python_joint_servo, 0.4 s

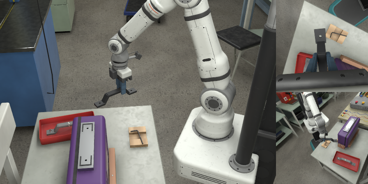R joints 3 15 124 0 41 -60, 472 -22 951, 0 0 -100, -84 54 0, 23. Torso joints 479. Base. Camera -68 1035 1793, 32 -74 -59, -92 -39 -2
arm.servo_j([0.051, 0.260, 2.158, -0.006, 0.723, -1.041])
arm.gripper.move(0.023)
torso.move(0.479)
base.move(0.000, 0.000, 0.000)

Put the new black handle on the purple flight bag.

arm.servo_j([-0.136, 0.173, 2.098, 0.005, 0.873, -1.129])
arm.gripper.move(0.014)
base.move(0.000, 0.000, -0.001)
